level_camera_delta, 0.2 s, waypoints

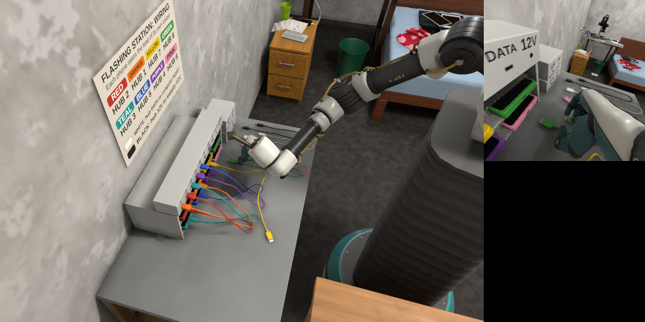R -4 934 817, -42 90 11, 27 0 96, 11, tips 17 28 107, 17 65 108, 7 44 74, -10 40 66, -21 40 59. Base. Camera 1768, 0 76 65, 100 0 0

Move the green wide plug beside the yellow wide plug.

R490510501500501500501t500499500i500501500m500500500r500500499l500500499 B500500500
